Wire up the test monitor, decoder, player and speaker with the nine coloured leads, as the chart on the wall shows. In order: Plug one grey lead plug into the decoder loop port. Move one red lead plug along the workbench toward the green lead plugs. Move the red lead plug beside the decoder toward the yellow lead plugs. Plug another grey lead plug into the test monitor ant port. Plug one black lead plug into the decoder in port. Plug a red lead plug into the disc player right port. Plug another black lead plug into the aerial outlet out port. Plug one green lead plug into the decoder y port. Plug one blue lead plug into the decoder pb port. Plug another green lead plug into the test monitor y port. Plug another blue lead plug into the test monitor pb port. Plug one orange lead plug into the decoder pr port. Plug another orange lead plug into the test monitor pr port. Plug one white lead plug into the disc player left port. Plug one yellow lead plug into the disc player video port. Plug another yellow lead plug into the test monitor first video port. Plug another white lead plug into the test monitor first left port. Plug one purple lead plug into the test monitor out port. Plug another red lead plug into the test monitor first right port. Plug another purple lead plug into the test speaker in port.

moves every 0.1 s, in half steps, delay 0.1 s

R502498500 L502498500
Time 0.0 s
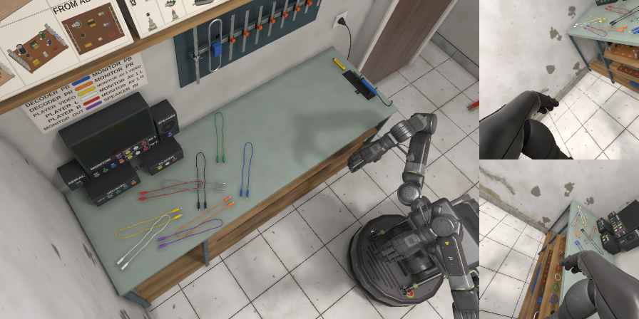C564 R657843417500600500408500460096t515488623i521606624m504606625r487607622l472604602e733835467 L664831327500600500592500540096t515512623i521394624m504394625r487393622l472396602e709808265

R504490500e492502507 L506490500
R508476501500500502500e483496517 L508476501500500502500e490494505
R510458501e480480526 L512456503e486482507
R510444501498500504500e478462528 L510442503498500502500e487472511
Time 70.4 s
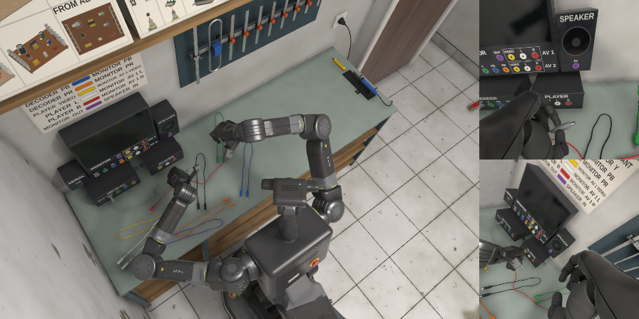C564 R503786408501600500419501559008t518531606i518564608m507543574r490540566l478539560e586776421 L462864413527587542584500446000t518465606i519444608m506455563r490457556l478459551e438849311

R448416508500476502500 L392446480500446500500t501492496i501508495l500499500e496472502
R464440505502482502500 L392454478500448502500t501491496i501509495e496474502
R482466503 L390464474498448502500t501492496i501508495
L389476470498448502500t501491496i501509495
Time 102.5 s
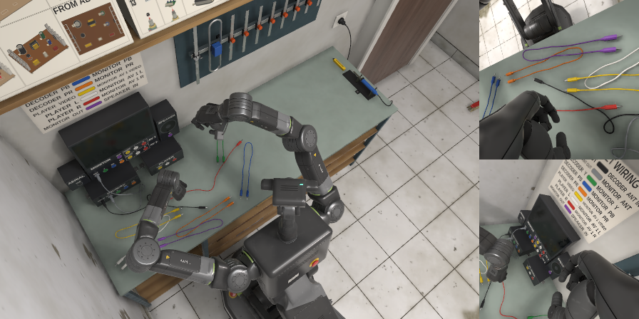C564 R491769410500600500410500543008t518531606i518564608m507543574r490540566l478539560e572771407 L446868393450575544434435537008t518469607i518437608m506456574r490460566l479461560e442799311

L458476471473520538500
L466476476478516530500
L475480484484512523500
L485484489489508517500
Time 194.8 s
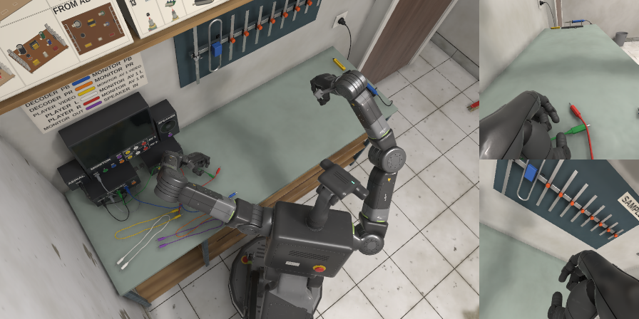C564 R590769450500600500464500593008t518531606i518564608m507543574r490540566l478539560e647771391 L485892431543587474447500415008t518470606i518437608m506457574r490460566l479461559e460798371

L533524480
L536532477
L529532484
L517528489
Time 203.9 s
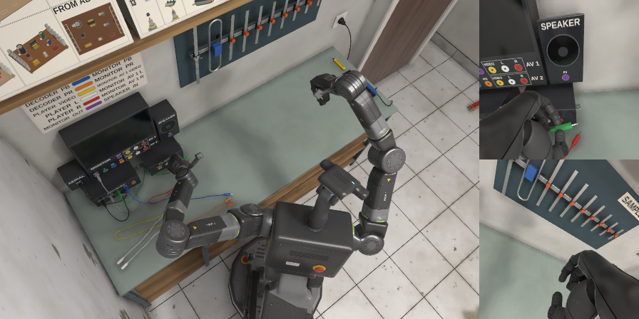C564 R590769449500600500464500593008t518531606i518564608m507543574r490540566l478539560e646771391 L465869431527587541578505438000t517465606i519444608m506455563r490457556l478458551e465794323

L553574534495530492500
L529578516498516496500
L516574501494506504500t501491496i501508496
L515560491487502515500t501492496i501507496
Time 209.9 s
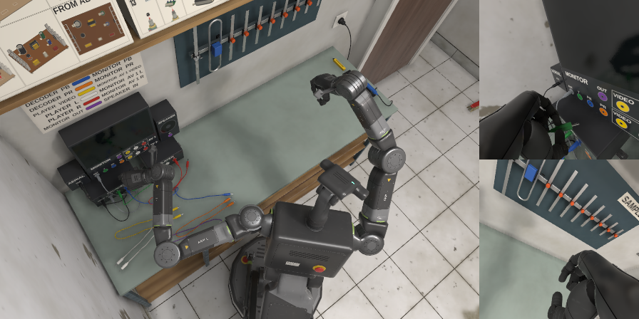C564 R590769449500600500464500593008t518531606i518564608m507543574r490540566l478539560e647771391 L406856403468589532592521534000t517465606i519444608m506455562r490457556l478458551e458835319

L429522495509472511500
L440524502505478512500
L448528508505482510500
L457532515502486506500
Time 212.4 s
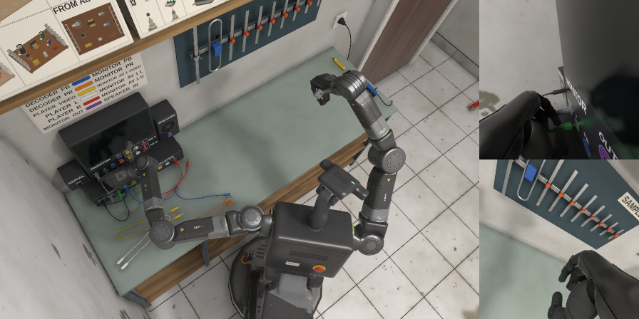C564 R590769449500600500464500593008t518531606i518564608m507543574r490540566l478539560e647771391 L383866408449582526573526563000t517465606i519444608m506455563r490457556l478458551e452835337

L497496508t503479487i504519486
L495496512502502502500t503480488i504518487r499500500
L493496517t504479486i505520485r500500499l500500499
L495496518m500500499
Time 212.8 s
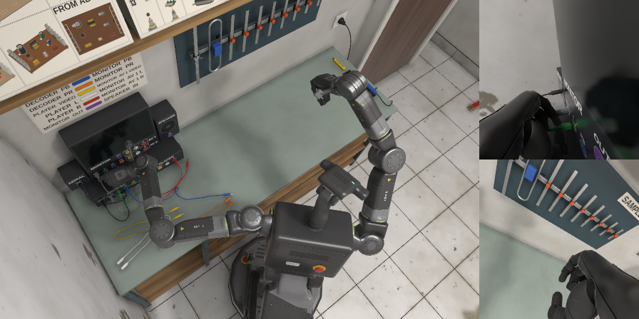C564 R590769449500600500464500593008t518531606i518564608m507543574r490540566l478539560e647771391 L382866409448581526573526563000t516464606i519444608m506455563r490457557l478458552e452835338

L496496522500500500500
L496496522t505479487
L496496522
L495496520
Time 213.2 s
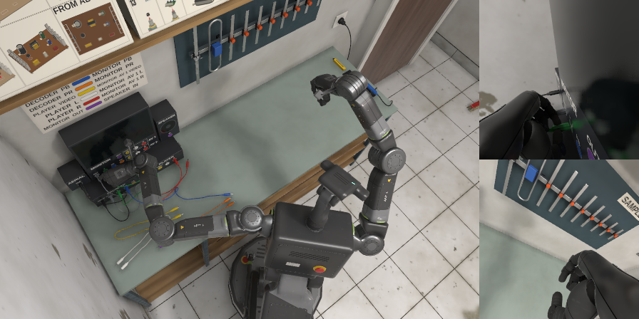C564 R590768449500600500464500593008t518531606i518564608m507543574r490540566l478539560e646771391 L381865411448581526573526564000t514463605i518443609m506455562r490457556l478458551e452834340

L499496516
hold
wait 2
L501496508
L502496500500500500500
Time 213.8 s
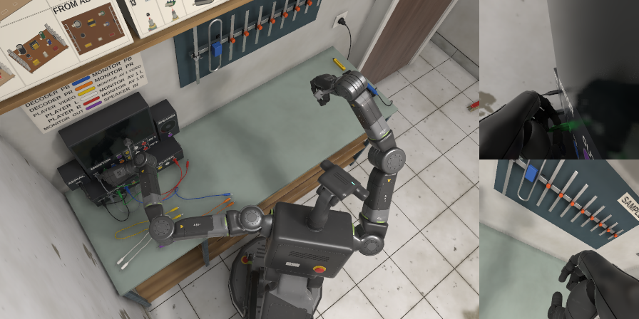C564 R590768449500600500464500593008t518531606i518564608m507543574r490540566l478539560e646771391 L381866411448581526572526564000t514463605i518443609m506455562r490457556l478458551e452834341

L502496498
L504496498t505484491i504516489
Lt501494497i501506497
Lt499500500i500499500
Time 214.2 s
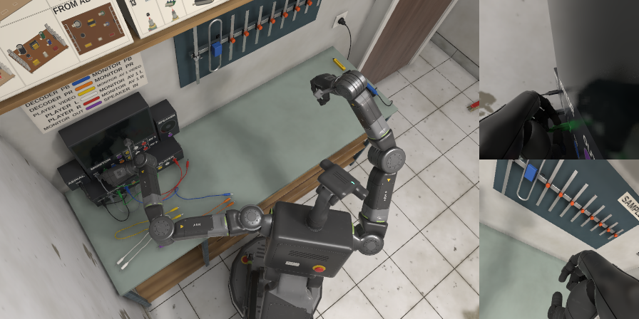C564 R590769450500600500465500593008t518531606i518564608m507543574r490540566l478539560e647771391 L381866411448581526573526564000t515464606i518443609m506455562r490457556l478458551e452834340

Lt499501500
Lt500503500i500498500
Lt500503500i500498500
Lt500506501i499494499m500500502r500501501l500501501
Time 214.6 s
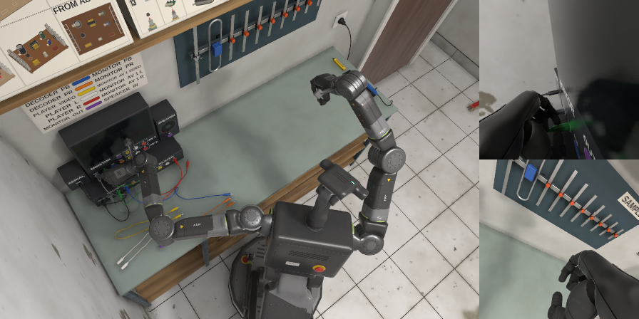C564 R590769450500600500464500593008t518531606i518564608m507543574r490540566l478539560e647771391 L381865411448581526573526564004t514466606i518440609m506455562r490457556l478458551e452834340

Lt502506501i499492499m500501506r500503503
Lt503504500i500495499m500502507r500502506l501502505
Lm500501507l501501504
Li500501500m500500506r500500503
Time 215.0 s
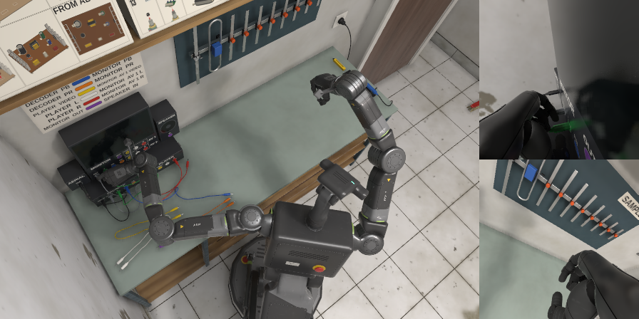C564 R590769450500600500464500593008t518531606i518564608m507543574r490540566l478539560e647771391 L381866411448582526573526564011t516472606i518434608m506457570r490460561l478461555e452834340

Lt501500500r500500502l500500502
Lr500500502
Lr500500502l500500502
Lm500500501r500500502
Lr500500502l500500502
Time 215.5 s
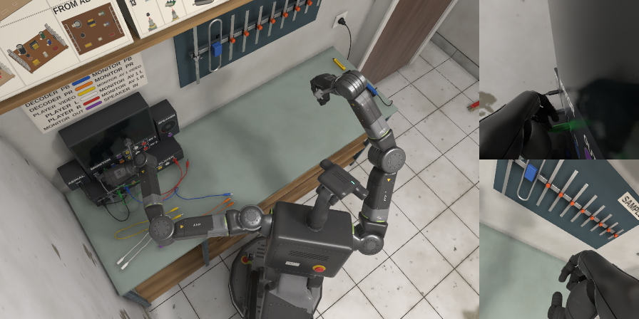C564 R590769450500600500464500593008t518531606i518564608m507543574r490540566l478539560e647771391 L381866411448582526573526564011t517471606i517434608m506457574r490460564l478461557e452834340

L504488498r500500502
L510472497
L519460489l501500501
L530456476e504508476
L547456458500504500500e510512449
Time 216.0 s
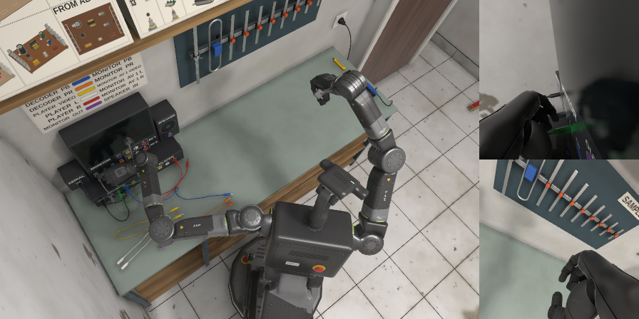C564 R590769450500600500464500593008t518531606i518564608m507543574r490540566l478539560e647771391 L383862410448582526573526564011t517471606i517434608m506457574r490460566l478461559e452834339

L568454443502512500500e518514424
L587458451502530498500t499506501i499495500e529516404
L599470483502552496500t499511501i499489499e533518409
L605482514502568494500t498514505i498485505e536520417
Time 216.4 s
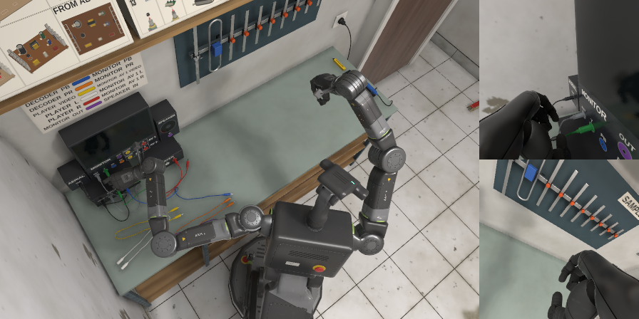C564 R590769449500600500464500593008t518531606i518564608m507543574r490540566l478539560e647771391 L395854402451581531578525558013t517473606i517433608m506457574r490460566l479461559e455837326

L607488532501574492500t497515512i498483514e535522427
L609494534501576492500t499513515i499490514e534522443
L615494534499576492500e532520447
L620494529499578492500i500498503e533516451
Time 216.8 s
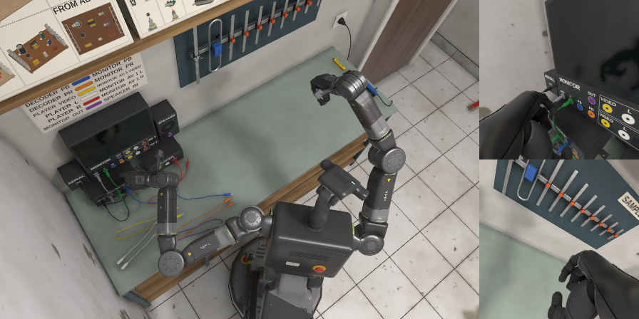C564 R590769449500600500464500593008t518531606i518564608m507543574r490540566l478539560e647771391 L416851407473583549596521517041t514491619i515413621m506457574r490460566l479461559e462840312

L626494525499578492500e531514458
L630492518497578492500t500501500i500498501e527514462
L633492512498578494500e524512470
L631492504498576494500e519510481
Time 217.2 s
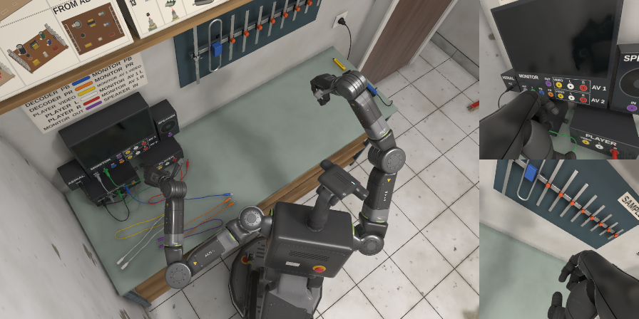C564 R590769449500600500464500593008t518531606i518564608m507543574r490540566l478539560e646772391 L441851412504585553593516467046t515495623i515411624m506457574r490460566l479461559e468843304

L628494499496572494500e511512487
L612494494496562494500e506512496
L590494493498550496500e502510502
L558496496498534496500
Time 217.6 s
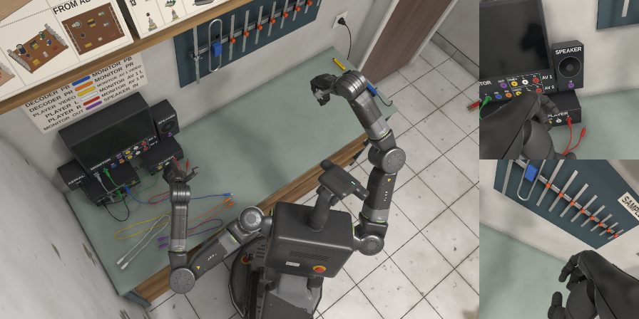C564 R590769449500600500464500593008t518531606i518564608m507543574r490540566l478539560e646771391 L465850411529586543569513429047t515496623i515411624m506457574r490460566l479461559e470845301

L530496498500518498500
hold
hold
hold
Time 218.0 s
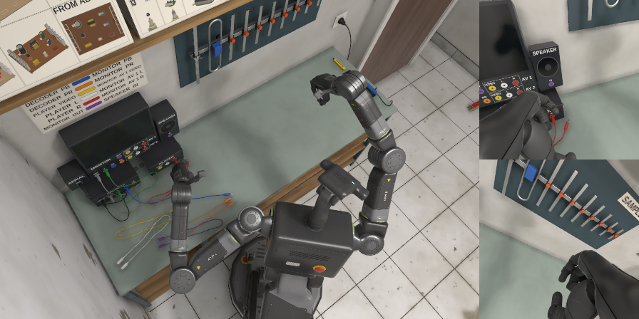C564 R590769449500600500464500593008t518531606i518564608m507543574r490540566l478539560e646771391 L473850410536585538557511419047t515496623i515411624m506457574r490460566l479461559e470846301

hold
hold
L502498502
hold
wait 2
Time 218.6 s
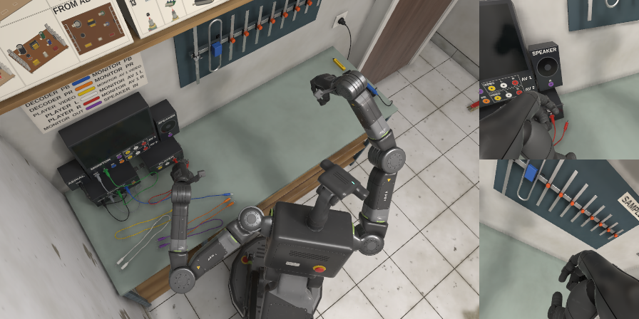C564 R590769449500600500464500593008t518531606i518564608m507543574r490540566l478539560e646771391 L473850411536585538557511419047t515496623i515411624m506457574r490460566l479461559e470846301

hold
B502496507
B506488519
B510479533
L508496501 B514472545
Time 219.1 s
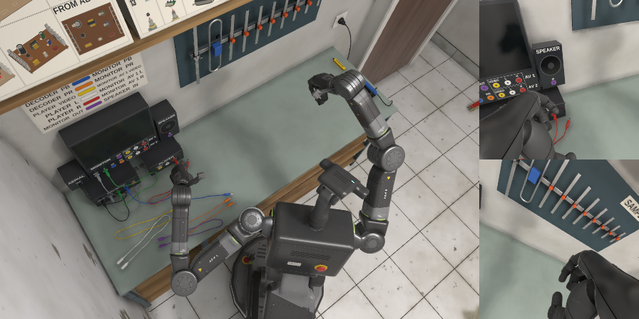C564 R588768450500600500461500592008t518531606i518564608m507543574r490540566l478539560e647771393 L472850407535585539560511421047t515496623i515411624m506457574r490460566l479461559e473846299

B517466556
B521460565
B523456572
B525454576
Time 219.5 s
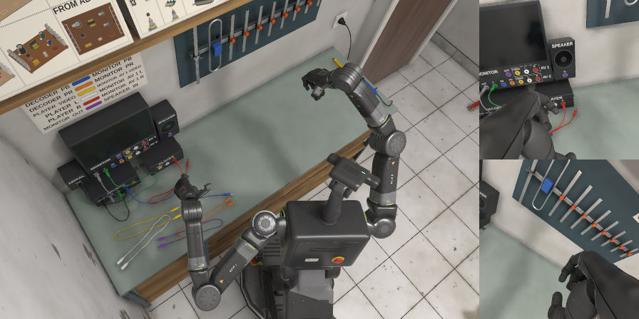C564 R583768455500600500446500584008t518531606i518564608m507543574r490540566l478539560e651771407 L476850393528585544573511432047t515496623i515411624m506457574r490460566l479461559e493846287

B525454578
B525454577
B524456574
B522460566
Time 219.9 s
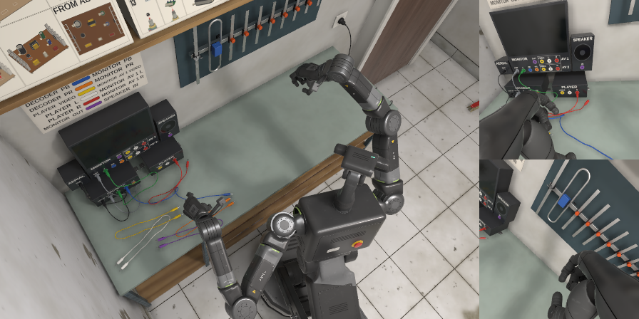C564 R574769459500600500428500570008t518531606i518564608m507543574r490540566l478539560e650771427 L484850375517585549586511450047t515496623i515411624m506457574r490460566l479461559e523846275

B518465557
B514471547
B510479535
L500498498 B506488520
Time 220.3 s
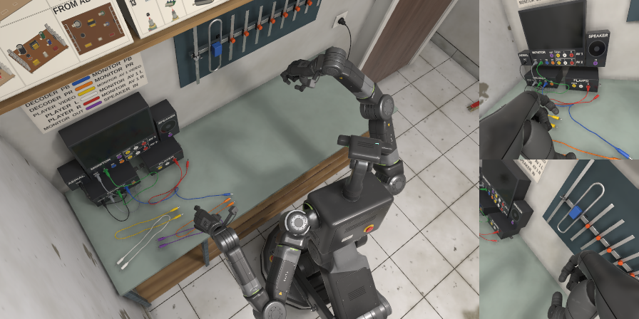C564 R568769462500600500418500558008t518531606i518564608m507543574r490540566l478539560e647771443 L492850364509585551593511465047t515496623i515411624m506457574r490460566l479461559e549846272

hold
hold
hold
hold
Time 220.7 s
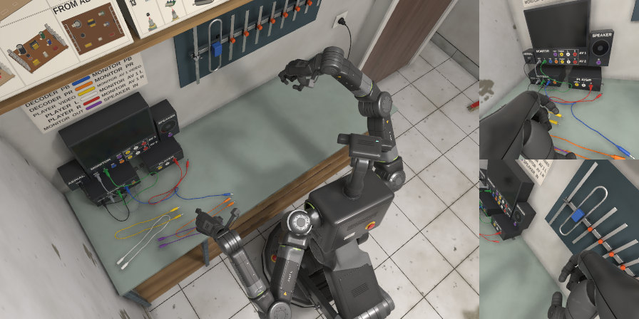C564 R566769461500600500417500556008t518531606i518564608m507543574r490540566l478539560e646771446 L493850362508585552594511467047t515496623i515411624m506457574r490460566l479461559e554846271

hold
hold
hold
hold
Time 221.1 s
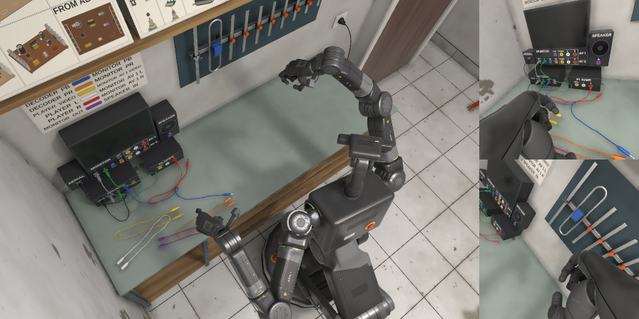C564 R567769462500600500417500556008t518531606i518564608m507543574r490540566l478539560e646771446 L493850362508585552594511467047t515496623i515411624m506457574r490460566l479461559e554846271

R502498500 L503506516500510500500
L507516536498524498500
L508532560498542496500
L512544577496554496500
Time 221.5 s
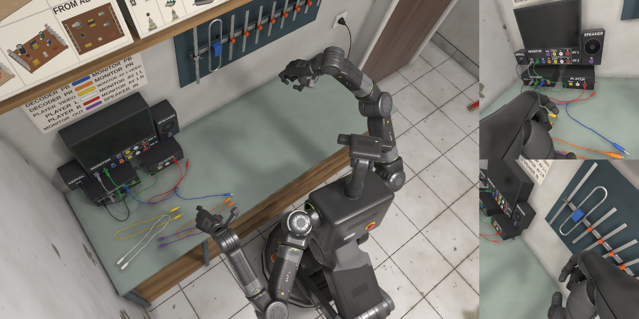C564 R567768461500600500417500556008t518531606i518564608m507543574r490540566l478539560e646771446 L494852366514586550590510457047t515496623i515411624m506457574r490460566l479461559e551846272

L513554591496562496500e407498543
L515558599496568496500e392498560
L516566605494572496500
L515568601494568496500
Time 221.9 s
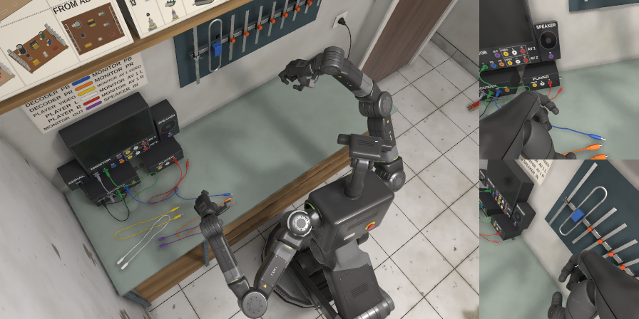C564 R567769462500600500417500556008t518531606i518564608m507543574r490540566l478539560e647771446 L497863384536586536564506423047t515496623i515411624m506457574r490460566l479461559e534845280

L515568591494562498500
L514566575496552498500
L511568563496544500500
L510568551498536500500
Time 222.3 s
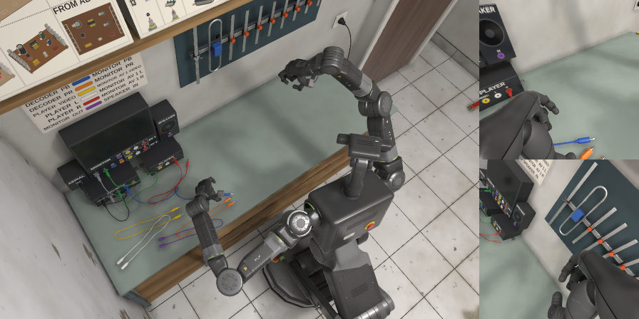C564 R566769462500600500417500556008t518531606i518564608m507543574r490540566l478539560e647771446 L500877400548586515528501404047t515496623i515411624m506457574r490460566l479461559e514840296

L507562536498526502500
L505548520500514500500
L504526506
hold
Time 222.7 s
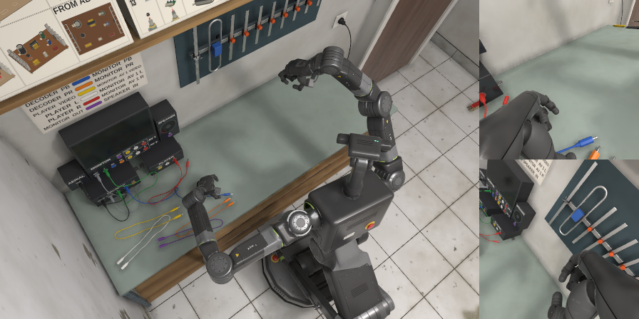C564 R566769462500600500417500556008t518531606i518564608m507543574r490540566l478539560e647771446 L501889406550586506512500401047t515496623i515411624m506457574r490460566l479461559e505835307

L502498498500500502500
hold
hold
L523500506508500501500
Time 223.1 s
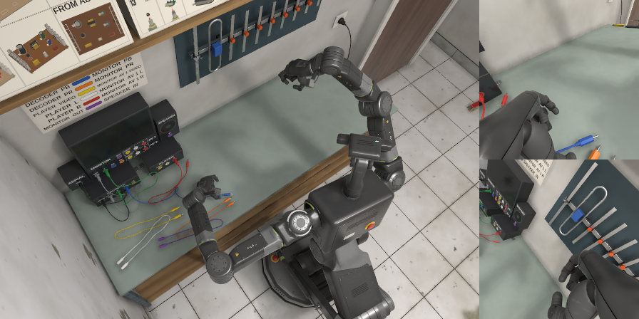C564 R567769462500600500417500556008t518531606i518564608m507543574r490540566l478539560e647771446 L501890406550587506512500401047t515496623i515411624m506457574r490460566l479461559e505835308

L545504513518500503500
L557508516522500504500e516514479
L551512514520500503500
L533518512514500503500
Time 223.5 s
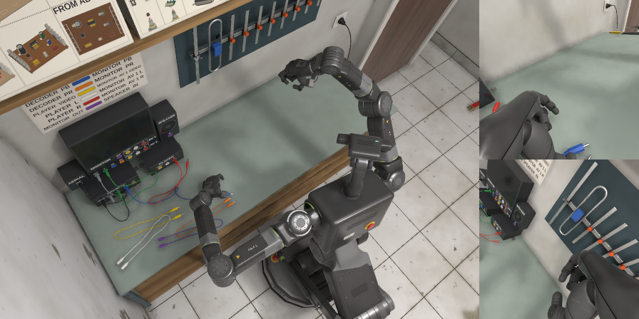C564 R567769462500600500417500556008t518531606i518564608m507543574r490540566l478539560e647771446 L508891409548586515512511401047t515496623i515411624m506457574r490460566l479461559e507836305

L515524509
L503518520
L498506532
L497498540
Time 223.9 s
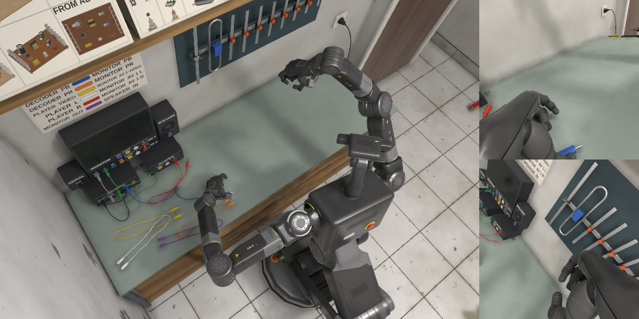C564 R566769462500600500417500556008t518531606i518564608m507543574r490540566l478539560e646771446 L511895412547586519512515402047t515496623i515411624m506457574r490460566l479461559e506836306

L497494536500500500500t500499499i500503496
L495480520498500500500t500494493i500508487
L494466500496500500500t501488484i501511484
L484472479490500499500t501489485i502510488
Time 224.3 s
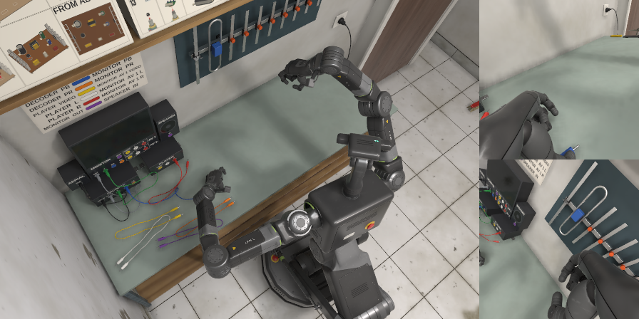C564 R566769462500600500417500556008t518531606i518564608m507543574r490540566l478539560e646771446 L510893418548586518512514402039t516491619i515418615m506457574r490460566l479461559e502834313

L475490466482500497500t501490491i502510496
L469506460480500497500t500491497i501510499
L471508466482500497500t501488499i501510500
L484506477488500499500i501505500
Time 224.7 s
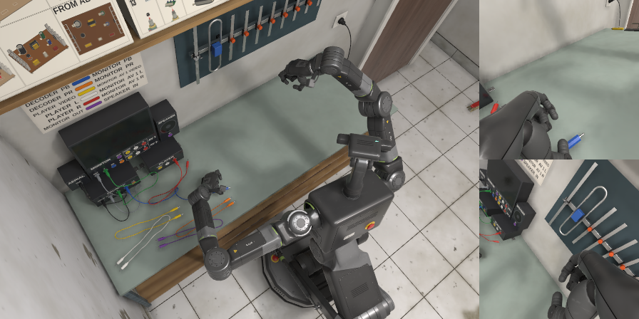C564 R567769462500600500417500556008t518531606i518564608m507543574r490540566l478539560e647771446 L505892412549587509512504401019t517478607i517431608m506457574r490460566l479461559e503834311

L495500490i500503500
Lt499505500i500503499
Lt500499498i502510496m500500497r500500498l500500498
Lt500500501i500501500m500499500r499500500l500501500
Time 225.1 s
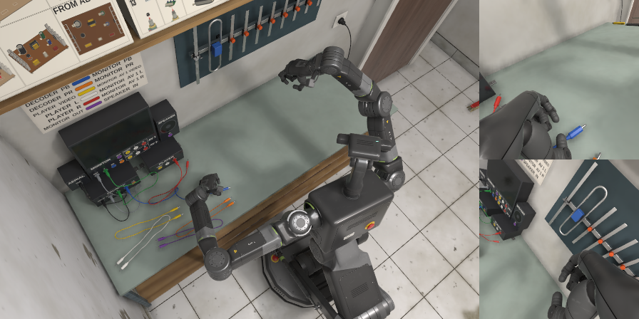C564 R567769462500600500417500556008t518531606i518564608m507543574r490540566l478539560e647771446 L503893410549587506512500401012t517473606i518437607m506457574r490460566l479461559e503834311

Lt501497500m500500501r499500500l500500501
Lr500500501l500500501
Lt500499500
L504496498
hold
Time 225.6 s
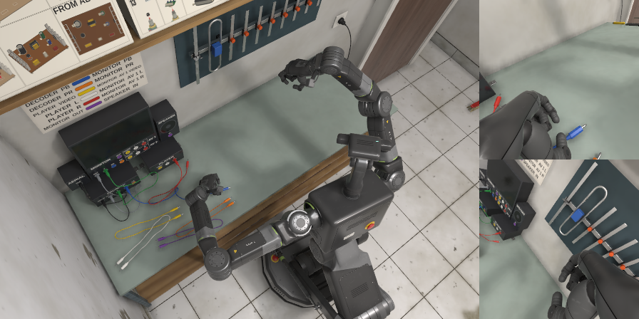C564 R567769462500600500417500556008t518531606i518564608m507543574r490540566l478539560e647771446 L503893410549587506512500401009t518470606i518437607m506457575r490460566l479461560e503834311

hold
hold
L510504499500490500500
L518514499500480500500
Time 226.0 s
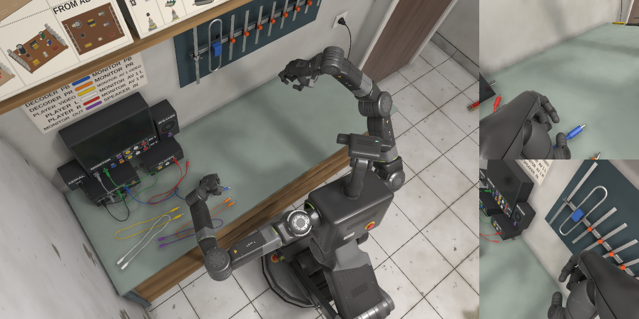C564 R567769462500600500417500556008t518531606i518564608m507543574r490540566l478539560e647771446 L503893409549587506512500401008t518470606i518437607m506457575r490460566l479461560e504834310

L526522496500472500500e512500475
L528522494500472500500
L524522496500478500500
L516522497502484500500
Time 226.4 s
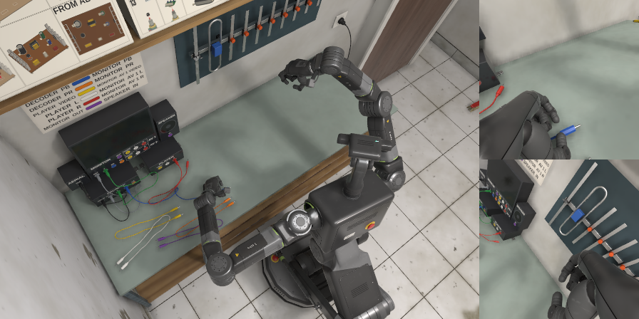C564 R567768462500600500417500556008t518531606i518564608m507543574r490540566l478539560e647771446 L508897409548587514529500404008t518470606i518437607m506457575r490460566l479461560e506834306

L508522499
L504518498
L504510500
hold
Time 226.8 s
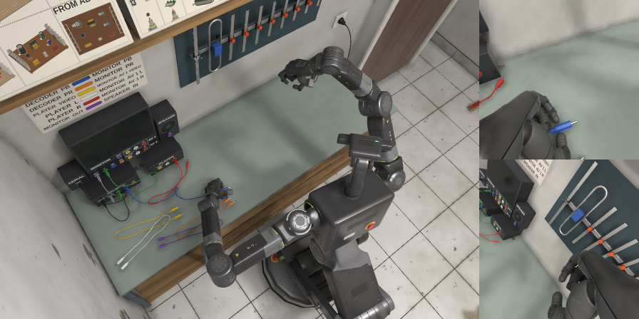C564 R566769462500600500417500556008t518531606i518564608m507543574r490540566l478539560e647771446 L509901409547586517534500406008t518470606i518437607m506457575r490460566l479461560e506834306

hold
Lt500497500i500502500
Lt500495500i501504500
Li501504500
